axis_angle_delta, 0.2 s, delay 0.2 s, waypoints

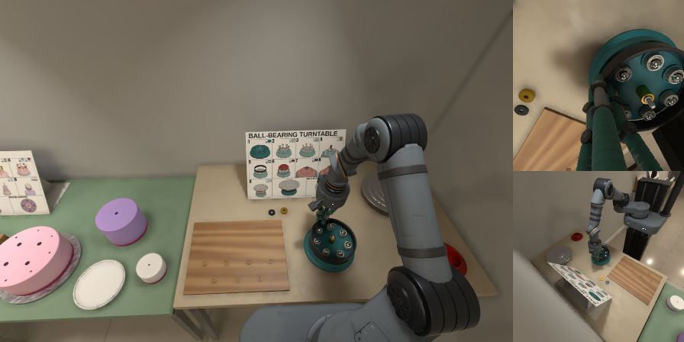R 504 -99 82, 0 0 -100, -22 -97 0, 9. Base. Camera 20 166 878, 68 -2 -73, -3 -100 0

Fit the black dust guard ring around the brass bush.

position: 0.0 0.0 -1.0; rotation: -0.57 -0.07 -0.82 0.4; gripper: 0.6
base: 0.0 0.0 0.0
